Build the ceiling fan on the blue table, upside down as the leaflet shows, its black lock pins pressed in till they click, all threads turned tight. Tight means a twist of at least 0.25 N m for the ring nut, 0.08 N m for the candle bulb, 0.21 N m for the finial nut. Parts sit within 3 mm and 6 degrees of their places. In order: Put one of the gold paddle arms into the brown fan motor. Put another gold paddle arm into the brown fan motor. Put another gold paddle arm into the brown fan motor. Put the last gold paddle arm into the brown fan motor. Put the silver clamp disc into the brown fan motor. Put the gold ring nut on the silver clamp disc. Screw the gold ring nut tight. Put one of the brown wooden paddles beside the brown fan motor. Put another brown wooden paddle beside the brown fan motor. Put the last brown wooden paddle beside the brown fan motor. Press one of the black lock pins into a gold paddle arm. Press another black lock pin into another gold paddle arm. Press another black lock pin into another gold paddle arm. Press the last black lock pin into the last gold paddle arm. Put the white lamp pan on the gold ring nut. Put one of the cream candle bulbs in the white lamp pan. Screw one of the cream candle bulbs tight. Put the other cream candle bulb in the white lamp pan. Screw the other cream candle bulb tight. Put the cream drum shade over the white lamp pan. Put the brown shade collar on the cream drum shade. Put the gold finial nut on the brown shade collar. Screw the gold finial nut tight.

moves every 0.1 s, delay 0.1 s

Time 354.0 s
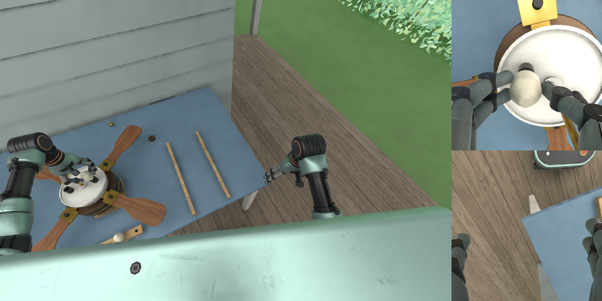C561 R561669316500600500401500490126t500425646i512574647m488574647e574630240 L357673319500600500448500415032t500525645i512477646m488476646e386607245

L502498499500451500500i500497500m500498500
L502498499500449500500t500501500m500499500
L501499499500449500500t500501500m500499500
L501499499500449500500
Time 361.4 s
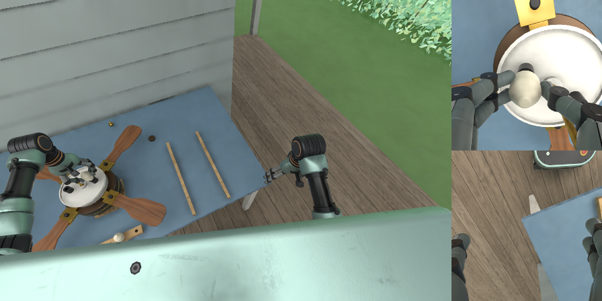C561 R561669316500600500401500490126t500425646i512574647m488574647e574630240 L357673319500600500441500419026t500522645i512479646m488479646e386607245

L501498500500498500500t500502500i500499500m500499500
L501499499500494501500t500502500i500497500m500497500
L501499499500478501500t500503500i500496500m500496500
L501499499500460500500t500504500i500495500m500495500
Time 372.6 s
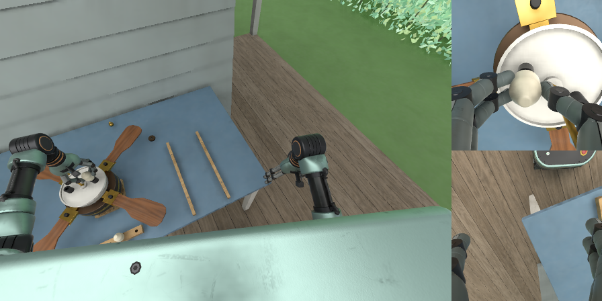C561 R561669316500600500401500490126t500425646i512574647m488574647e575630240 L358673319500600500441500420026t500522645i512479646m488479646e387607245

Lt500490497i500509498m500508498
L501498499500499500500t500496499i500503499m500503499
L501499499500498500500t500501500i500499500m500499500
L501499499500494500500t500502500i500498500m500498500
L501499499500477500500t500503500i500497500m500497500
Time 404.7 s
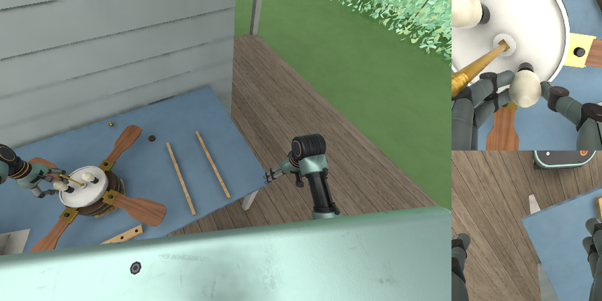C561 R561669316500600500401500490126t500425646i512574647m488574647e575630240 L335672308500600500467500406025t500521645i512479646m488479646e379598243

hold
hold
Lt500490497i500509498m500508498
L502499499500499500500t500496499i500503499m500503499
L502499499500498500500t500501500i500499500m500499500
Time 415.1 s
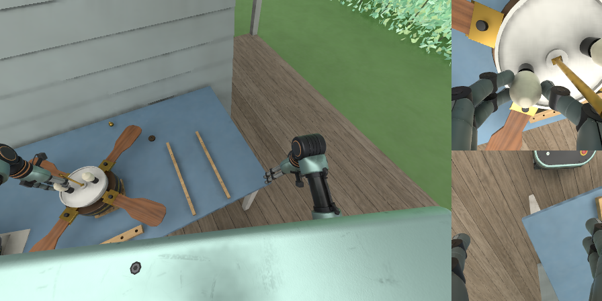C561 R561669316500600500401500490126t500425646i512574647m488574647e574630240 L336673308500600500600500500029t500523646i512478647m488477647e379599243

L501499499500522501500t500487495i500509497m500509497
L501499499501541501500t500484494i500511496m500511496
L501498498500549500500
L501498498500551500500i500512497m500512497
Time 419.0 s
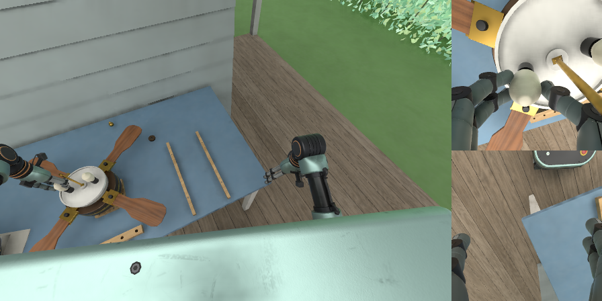C561 R561669316500600500401500490126t500425646i512574647m488574647e575630240 L336673308500600500600500499029t500523646i512477647m488478647e379599243

L501499499500540500500t500487495i500511496m500510496
L501498499501549500500m500509497
L501498498501551500500t500487495i500513496m500510497
L501498498500551501500t500486495
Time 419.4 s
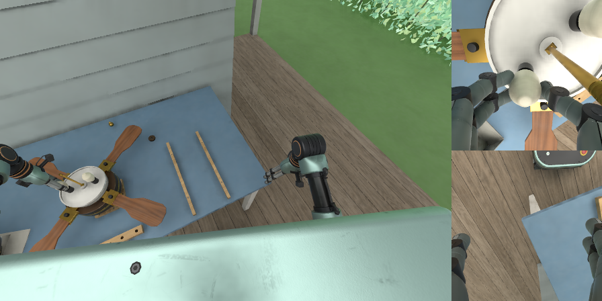C561 R561669316500600500401500490126t500425646i512574647m488574647e575630240 L336673308500600500582500442026t500521645i512478646m488479646e379598242

L501499499500550501500
L501499499500551500500m500510497
L501499499500550500500
L502499499500550500500
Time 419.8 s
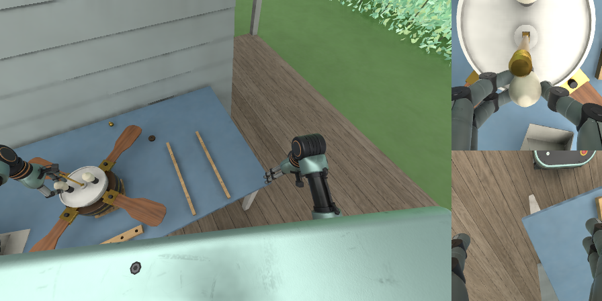C560 R561669316500600500401500490126t500425646i512574647m488574647e575630240 L335673308500600501519501402026t500521645i512478646m488479646e379599243

L502498499500547500500
L502498499500530500500
L502499499500511500500
hold
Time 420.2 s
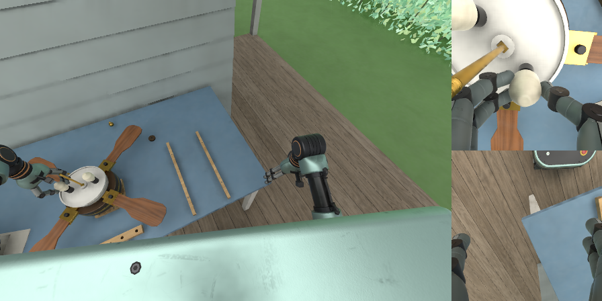C560 R561669316500600500401500490126t500425646i512574647m488574647e575630240 L336673308500600500465500406026t500521645i512478646m488479646e379598243

hold
Lt500490497i500509498m500508498
L502498500500499500500t500496499i500503499m500503499
L502498500500498500500t500501500i500499500m500499500
L502499499500494500500t500502500i500498500m500498500
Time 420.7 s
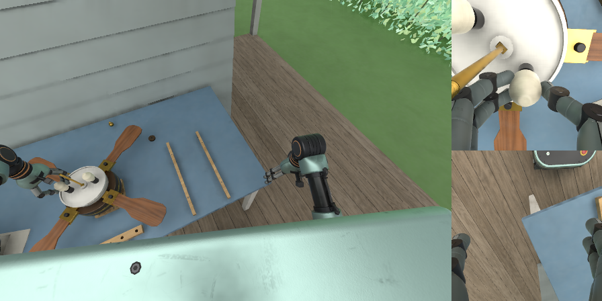C560 R561669316500600500401500490126t500425646i512574647m488574647e575630240 L336673308500600500466500406027t500522645i512478647m488479646e379599243

L502499499500477500500t500503500i500497500m500496500
L502499499500459500500t500503500i500496500m500496500
L501498499500452501500
L501498499500449501500
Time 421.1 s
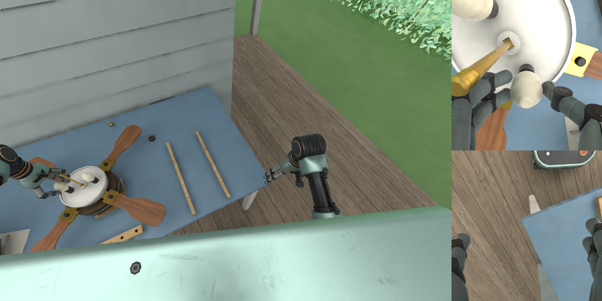C561 R561669316500600500401500490126t500425646i512574647m488574647e575630240 L336673308500600500507500400034t500526645i512475647m488475646e379599243

L501498499501449500500t500501500m500499500
L501499499501450500500t500502500i500499500m500499500
L501499499500449500500m500499500
L501498500500449500500
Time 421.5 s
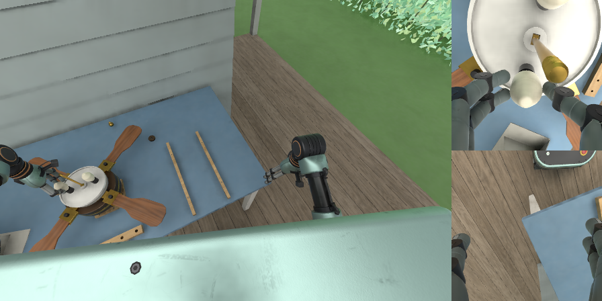C560 R561669316500600500401500490126t500425646i512574647m488574647e575630240 L336673308500600500574500433037t500528645i512473647m488474646e379599243

L501498500500448500500m500499500
L502499499500452500500
L502499499500470500500
hold
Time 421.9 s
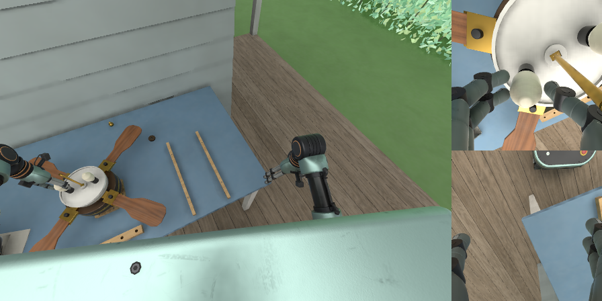C561 R561669316500600500401500490126t500425646i512574647m488574647e575630240 L336673308500600500600500497039t500528645i512473647m488473646e379599243

hold
L501498499501500500500
hold
hold
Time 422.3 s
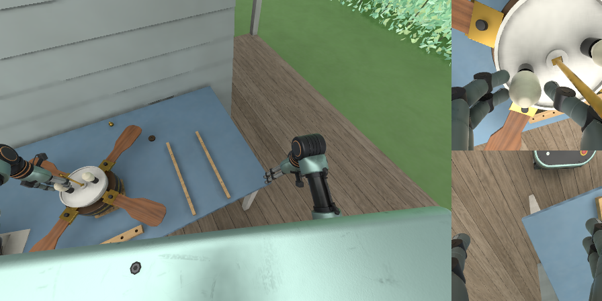C561 R561669316500600500401500490126t500425646i512574647m488574647e575630240 L336673308500600500600500501039t500528645i512473647m488473646e379599243

Lt500496500i500504500m500503500
Li500505500m500504500
L501499499499501500500t500496500i500505500
Lt500496500i500505500m500504500
L501498499500501500500t500496500i500505500m500504500
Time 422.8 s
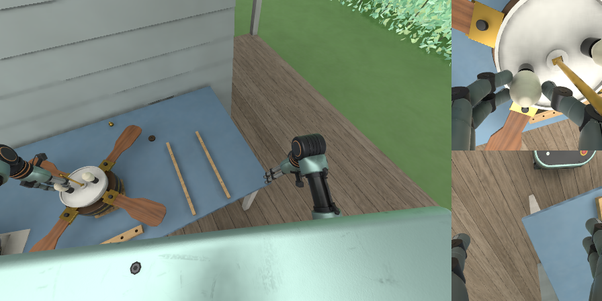C560 R561669316500600500401500490126t500425646i512574647m488574647e575630240 L336673308500600500600500500031t500524645i512477647m488476646e379599244

L501498498501505501500t500501500i500501500m500504500
L501499498500522501500t500498499i500503499m500501500
L501499498500541500500t500491497i500507497m500504498
L502499499500549500500t500485495i500511496m500508497
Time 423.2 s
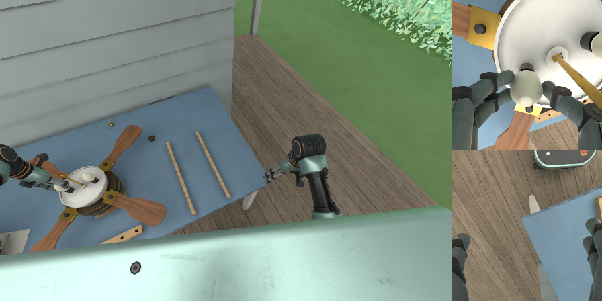C560 R561669316500600500401500490126t500425646i512574647m488574647e575630240 L336673308499600500597501478028t500524645i512479647m488479646e379599243

L501498499500551500500t500485495i500512496m500509497
L501498499500550500500
L501498499500551500500i500512496m500509497
L501499499500551500500
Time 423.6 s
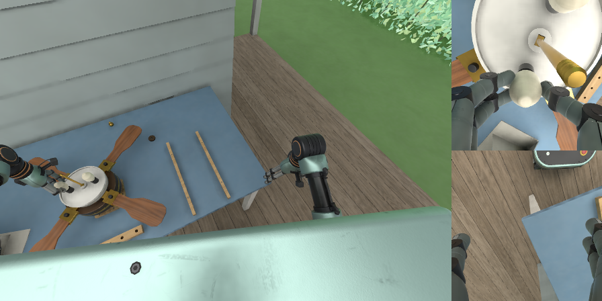C561 R561669316500600500401500490126t500425646i512574647m488574647e575630240 L336673308500600500555500417026t500522645i512479646m488479646e379599242

L501499499500551500500
L501498499500550500500
L501498499500547501500
L501499499500530501500
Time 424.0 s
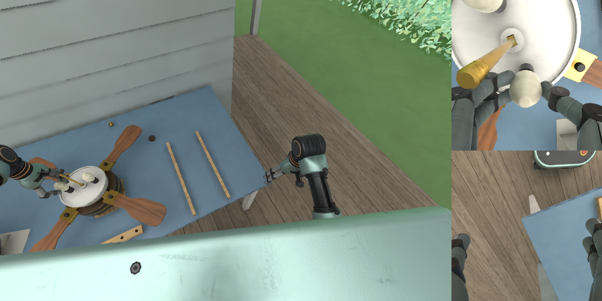C561 R561669316500600500401500490126t500425646i512574647m488574647e575630240 L336673308500600500482500402026t500522645i512479646m488479646e379599243

L501499499500511500500
hold
hold
L501498499500499500500t500489496i500509497m500507498
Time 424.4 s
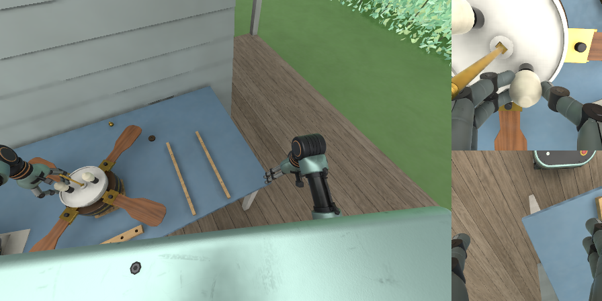C561 R561669316500600500401500490126t500425646i512574647m488574647e575630240 L335674308500600500465500406026t500522645i512479646m488479646e379599243

Lt500496499i500503499m500502499
L501498499500498500500t500501500i500499500m500499500
L502498499500494500500t500502500i500498500m500498500
L502498499500477501500t500503500i500497500m500497500
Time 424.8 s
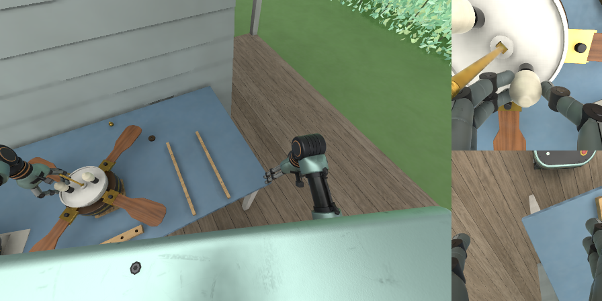C561 R561669316500600500401500490126t500425646i512574647m488574647e575630240 L335673308500600500468500405029t500523645i512478646m488478646e379599243

L502499499500460501500t500503500i500497500m500496500
L501499499500451500500i500497500m500498500
L501498499501449500500t500502500i500497500m500498500
L502498499501449500500
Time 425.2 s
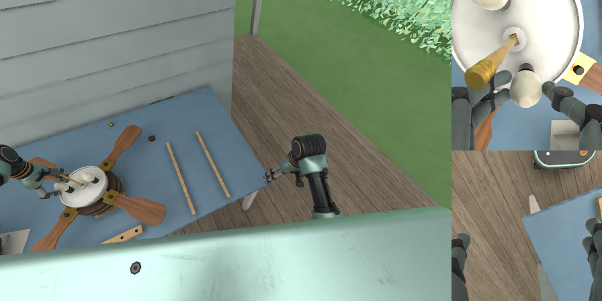C561 R561669316500600500401500490126t500425646i512574647m488574647e575630240 L335673308500600500526500404035t500527645i512475647m488475646e379599243

L502499499500449500500t500501500m500498501
L501499499500449500500t500501500
L501498500500450500500
L501498500500449500500
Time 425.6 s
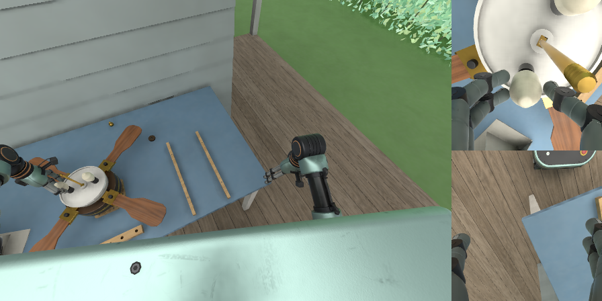C561 R561669316500600500401500490126t500425646i512574647m488574647e575630240 L336674308500600500586500449038t500528645i512473647m488473647e379599243

L502499500501453500500
L502499499501470500500
L501498498
hold
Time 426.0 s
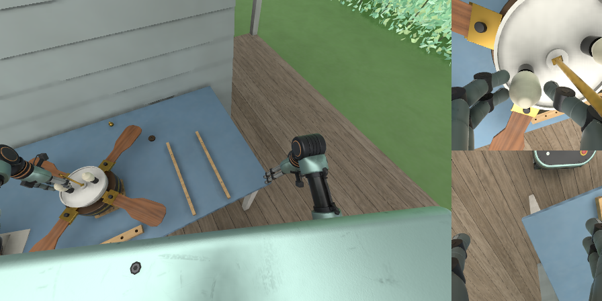C561 R561669316500600500401500490126t500425646i512574647m488574647e575630240 L336674308500600500600500501039t500528645i512473647m488473647e379599243

hold
Lt500497500i500504500m500505500
L501499499500501500500t500496500i500505500
Lt500496500i500505500m500505500
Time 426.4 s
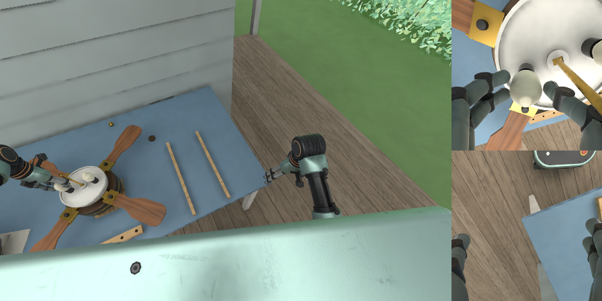C561 R561669316500600500401500490126t500425646i512574647m488574647e575630240 L336673308500600500600500501033t500526645i512476647m488476647e379599243

L501498499500501500500t500496500i500505500m500505500
Lt500496500i500504500m500505500
L501498499500505501500t500498499i500502499m500502499
L502499499500523501500t500493498i500506498m500506498
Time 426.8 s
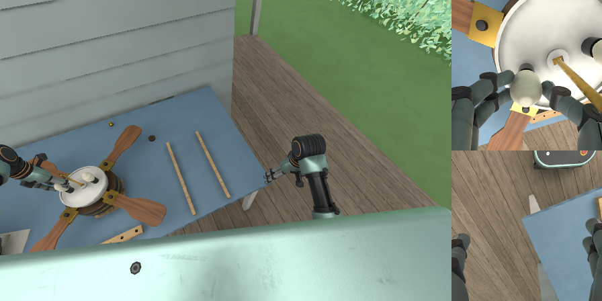C561 R561669316500600500401500490126t500425646i512574647m488574647e575630240 L336673308500600500600500497028t500524645i512478647m488479647e379599243

L502499499500541500500t500487495i500510496m500510496
L501498499500548500500t500485495i500511496m500511496
L501498499500549500500i500512496m500512496
L501498498499551500500i500511497m500511497
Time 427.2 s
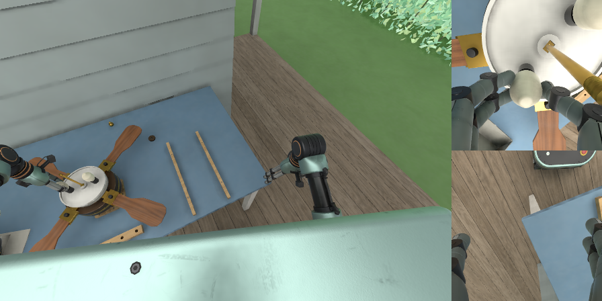C561 R561669316500600500401500490126t500425646i512574647m488574647e575630240 L336674308500600500576500435026t500522645i512480646m488480646e379599243

L501499498499550500500
L501499499500551500500
L501498499500550500500
L501498499500550500500
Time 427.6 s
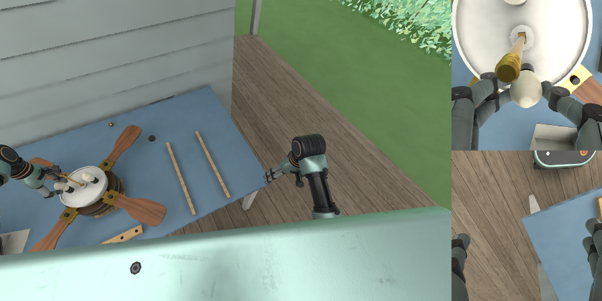C561 R561669316500600500401500490126t500425646i512574647m488574647e575630240 L336674308500600500510500400026t500522645i512480646m488480646e379599243

L501499499500547500500
L501498499500529500500
L501498499500510500500
hold
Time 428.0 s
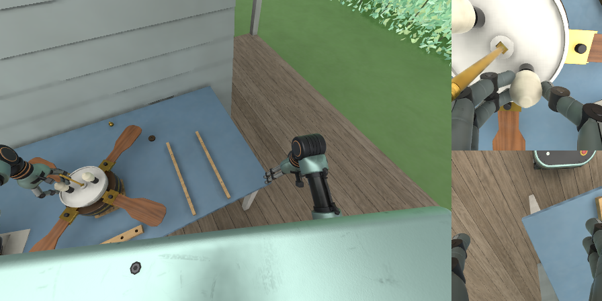C561 R561669316500600500401500490126t500425646i512574647m488574647e575630240 L335674308500600500466500406026t500522645i512480646m488480646e379599243

hold
Lt500489497i500508498m500508498
Lt500496499i500503499m500503499
L501498499500498500500t500501500i500499500m500499500
L501498499500494500500t500502500i500498500m500498500
L502499499500478500500t500503500i500497500m500497500
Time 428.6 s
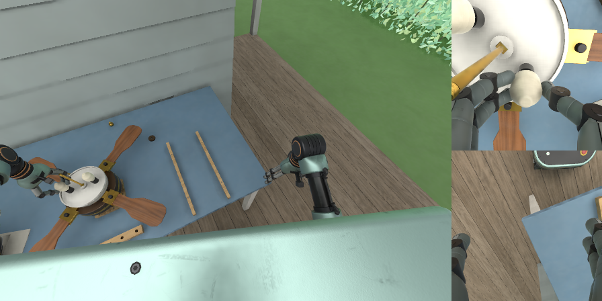C561 R561669316500600500401500490126t500425646i512574647m488574647e575630240 L335674308500600500468500405029t500524645i512478646m488478647e379599243

L502499499500460500500t500504500i500496500m500496500
L502499499500451501500
L501498499500450501500i500497500m500497500
L501498499501450500500m500498500
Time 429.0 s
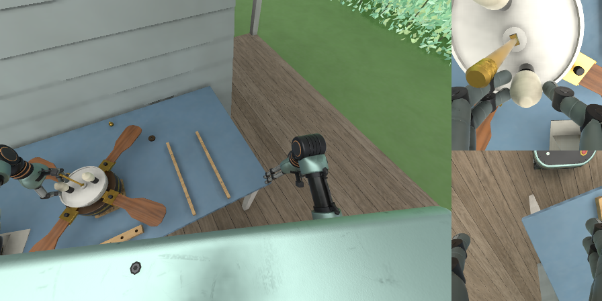C561 R561669316500600500401500490126t500425646i512574647m488574647e575630240 L336674308499600500526500404036t500528645i512474647m488474647e379599243

L501498499501449500500
L502499499500450500500
L502499499500449500500
L502498500500448500500
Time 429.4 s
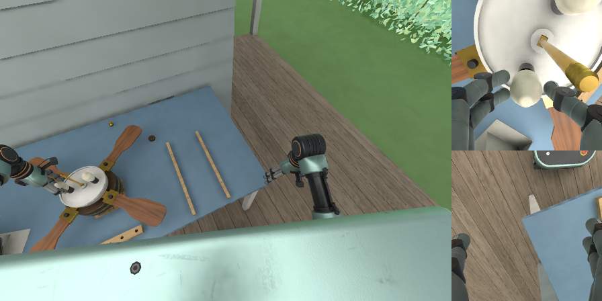C560 R561669316500600500401500490126t500425646i512574647m488574647e575630240 L336674308500600500585500448038t500528645i512473647m488473647e379599243

L501498500500452500500
L501499499501471500500
hold
hold
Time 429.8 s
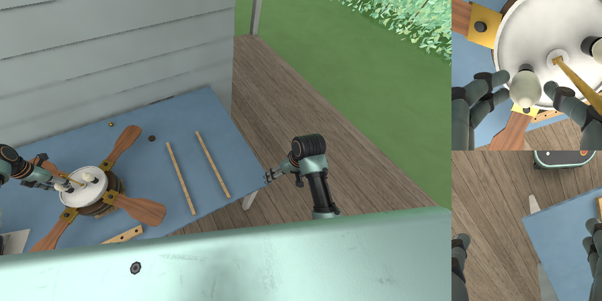C561 R561669316500600500401500490126t500425646i512574647m488574647e575630240 L336674308500600500600500501038t500528645i512473647m488473647e379599243

hold
L501498499t500496500i500505500m500505500
L501498500499501501500
Lt500496500i500505500m500505500
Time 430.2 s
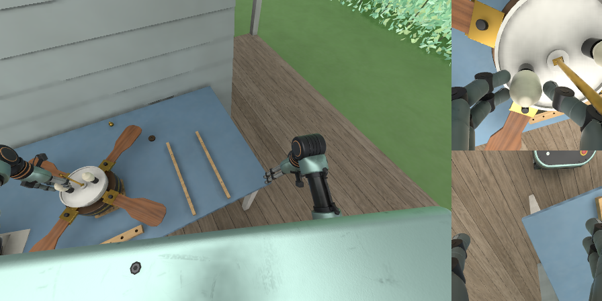C560 R561669316500600500401500490126t500425646i512574647m488574647e575630240 L336674308499600500600501501032t500525645i512476647m488476647e379599243

L502498499500501500500t500496500i500505500m500505500
Lt500496500m500501500
L501498498500505500500t500497499i500502499m500503499
L501499499500522500500t500492497i500506498m500507497
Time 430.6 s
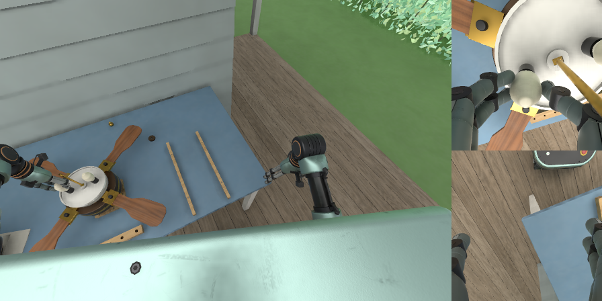C561 R561669316500600500401500490126t500425646i512574647m488574647e575630240 L336673308499600500600500497028t500523646i512479647m488478647e379599243

L501499499500541500500t500487495i500510496m500512496
L501498499500549500500t500486495i500511496
L501498498500551500500t500486495m500512497
L501498498500551500500i500510497
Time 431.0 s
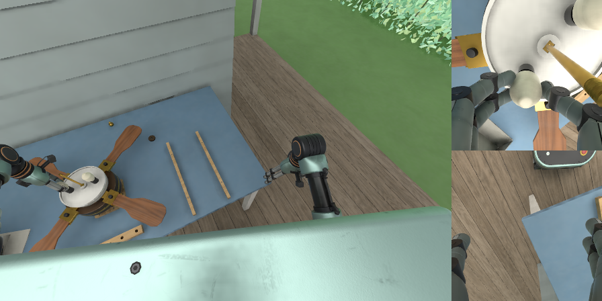C561 R561669316500600500401500490126t500425646i512574647m488574647e575630240 L336674308499600500576500435026t500522645i512480646m488479646e379599243

L501498499500551500500
L501498499500551500500
L501498499500551500500
L500499499500551500500
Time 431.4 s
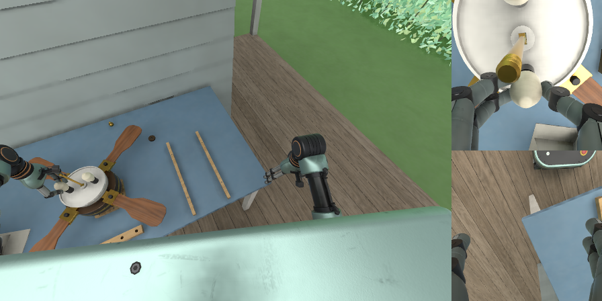C561 R561669316500600500401500490126t500425646i512574647m488574647e575630240 L336674308500600500511500401026t500522645i512480646m488479647e379599243

L500499499499548500500
L501498499499529500500
L502498499500510500500
hold
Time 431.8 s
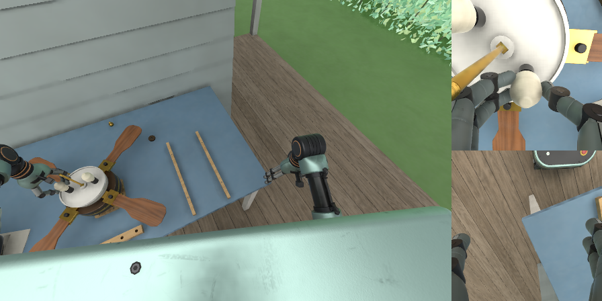C561 R561669316500600500401500490126t500425646i512574647m488574647e575630240 L335674308500600500465500406026t500522645i512480646m488479647e379599243

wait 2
Lt500489496i500508498m500509497
L501498499500499500500t500496499i500503499m500503499
L501498499500498500500t500501500i500499500m500499500
L501499499500494500500t500502500i500498500m500498500
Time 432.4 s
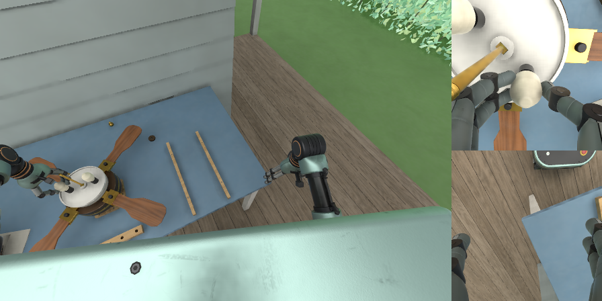C561 R561669316500600500401500490126t500425646i512574647m488574647e575630240 L335674308500600500466500406027t500523645i512480646m488479647e379599243

L501499499500477500500t500503500i500497500m500497500
L502498499500459500500t500504500i500496500m500496500
L502498499500452501500
L501499499500451501500i500497500m500497500
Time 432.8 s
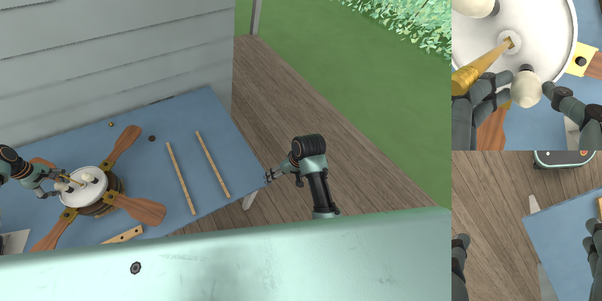C561 R561669316500600500401500490126t500425646i512574647m488574647e575630240 L336674308500600500508500400035t500527645i512476646m488475647e379599244

L502499499501449500500i500498500
L502498499501449500500i500498500
L501498499500450500500
L501498499500450500500
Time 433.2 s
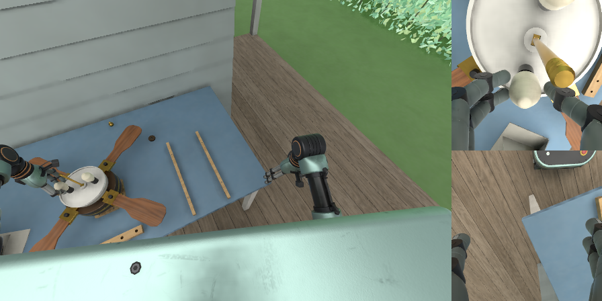C561 R561669316500600500401500490126t500425646i512574647m488574647e575630240 L336674308500600500574500433038t500528645i512473646m488473647e379599243

L501499500500449500500
L501499500500453501500
L502498499501471501500
hold
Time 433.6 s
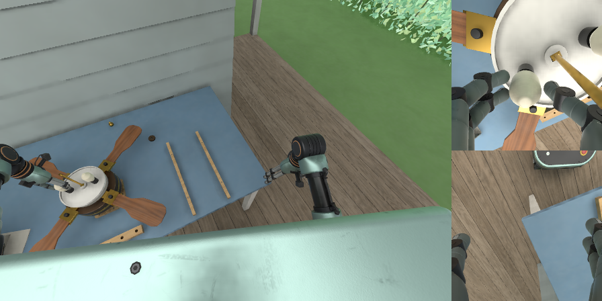C561 R561669316500600500401500490126t500425646i512574647m488574647e575630240 L336674308500600500600500498039t500528645i512473646m488473647e379599243

L501498498500499500500
L501499499
L501499500
hold
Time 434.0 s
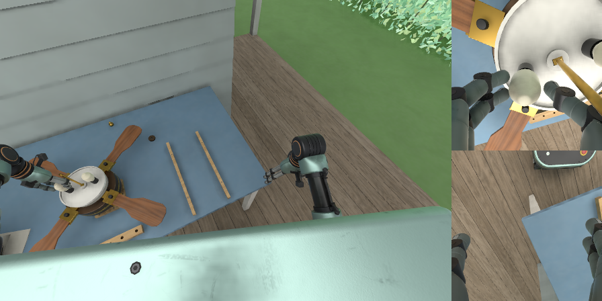C560 R561669316500600500401500490126t500425646i512574647m488574647e575630240 L336674308499600500600501501039t500528645i512473646m488473647e379599244

Lt500496500i500504500m500505500
hold
Lt500496500i500504500m500505500
L501498499500501500500t500496500i500504500m500505500
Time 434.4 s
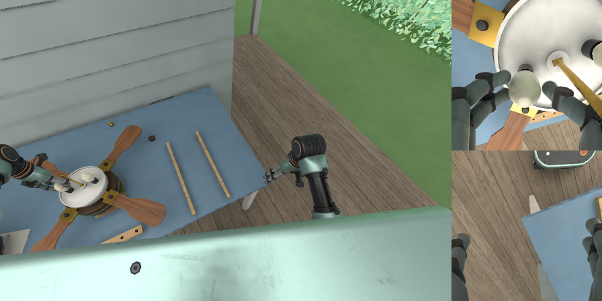C561 R561669316500600500401500490126t500425646i512574647m488574647e575630240 L336674308499600500600501501032t500525645i512476646m488476647e379599243

Lt500496500i500504500m500501499
L502499499500501500500t500501500i500501500m500501499
L502499499500505500500t500495498i500503499m500506498
L502499499500522500500t500490497i500507498m500510498
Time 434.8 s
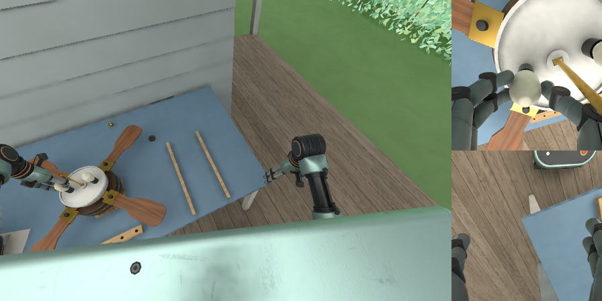C561 R561669316500600500401500490126t500425646i512574647m488574647e575630240 L336674308500600500600500499029t500524645i512478647m488477647e379599244

L501499499500540500500t500490497
L501498498500548500500i500508498m500509498
L501498498500550500500t500490497
L501499499500551500500t500488496i500509497m500510497
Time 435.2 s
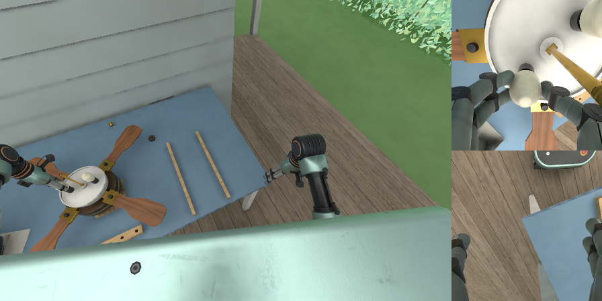C561 R561669316500600500401500490126t500425646i512574647m488574647e575630240 L336674308500600500582500443026t500522645i512479646m488479647e379599243

L501499499500551500500t500486495i500510497m500512496
L501499499500552500500
L501499499500551500500
L501498499500550500500i500510497
